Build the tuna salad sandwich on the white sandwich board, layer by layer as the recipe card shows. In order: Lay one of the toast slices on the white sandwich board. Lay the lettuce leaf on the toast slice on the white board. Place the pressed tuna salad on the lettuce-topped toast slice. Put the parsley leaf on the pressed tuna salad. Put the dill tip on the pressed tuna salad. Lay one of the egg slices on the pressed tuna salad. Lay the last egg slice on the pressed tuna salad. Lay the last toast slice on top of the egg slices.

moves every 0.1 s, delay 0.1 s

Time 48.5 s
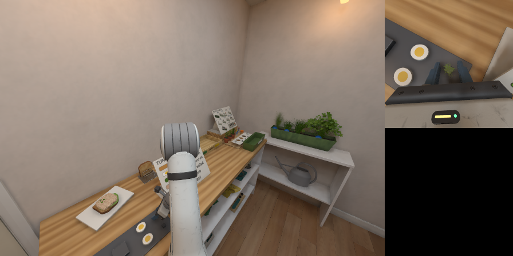C521 R449670371440579512519500598035e491539327

R500500500500500500497
hold
R500500500500500500497
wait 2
R500491500500500500496
R498481500499500501508
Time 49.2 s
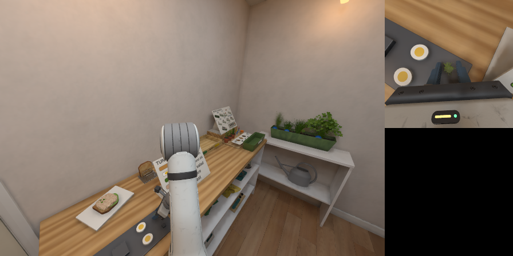C521 R449670372440579512519500598032e491539327

R490471501499498500500
R479466505500496500500
R463473510500495499500
R451484513499494499500
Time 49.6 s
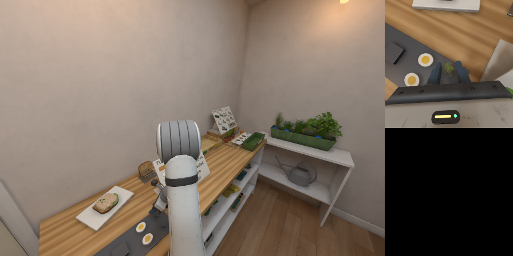C521 R445659373439579510517500599032e491534318

R444491515499493500508
R443493515499494501500
R443494515500496500500
R443494516500497500500
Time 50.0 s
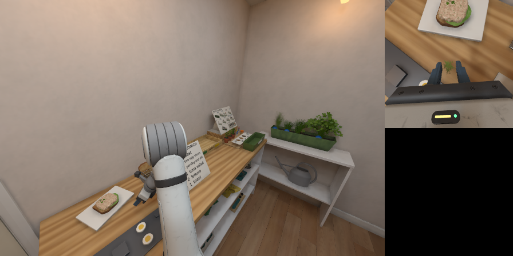C521 R422654379440580503507502600031e481537320

R443494516501497501500
R443494516
R444497516
R448502515501500502500
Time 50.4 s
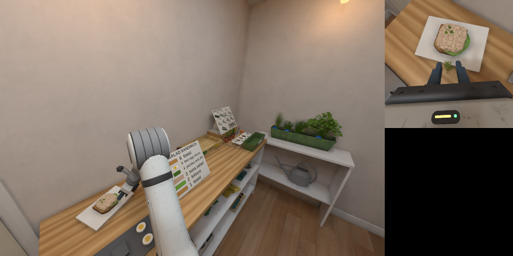C521 R400652384440580501503501600031e469543325

R461514512
R477523507
R490524503
R497520502
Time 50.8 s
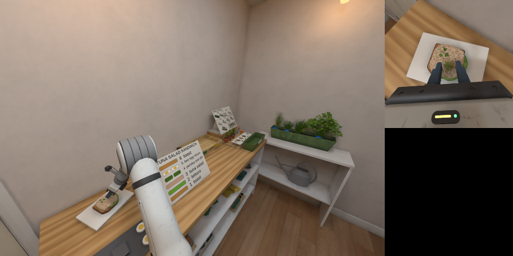C521 R380657390439579501503501600031e459552331

R500511500
R501504500500500500514
R501500500500500500513
hold
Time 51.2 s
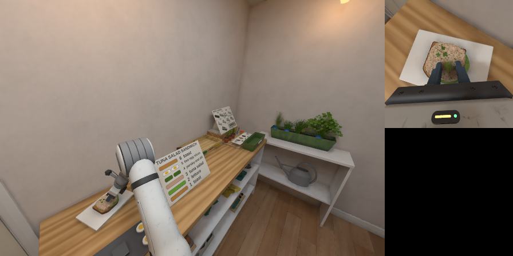C521 R379662390438579502503500600031e457554333

hold
hold
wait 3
R500490500
R502480498500500500514
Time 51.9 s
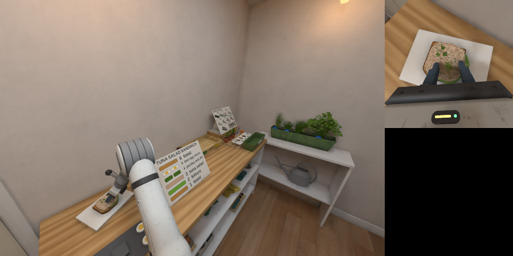C521 R379662391438579502503500600044e457554334

R512471492501497499500
R525470484501494498500
R539481476501492497500
R549497469500490497500
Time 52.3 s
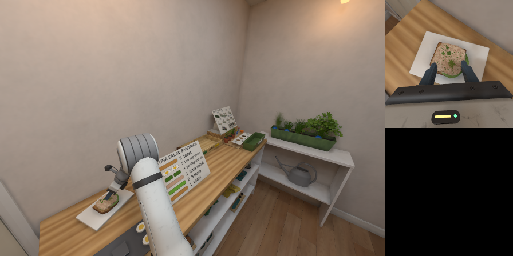C521 R384651387439580500499499600058e463547328

R554505466500489497500
R555507465500489498500
R555507465499490498500
R554507465499491499500
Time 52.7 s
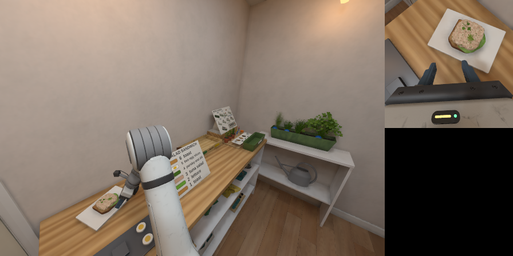C521 R403651375443582493486498599058e474539320

R554507466499492500500
R554507466499493501500
R554507466499495501500
R552508467499496502500
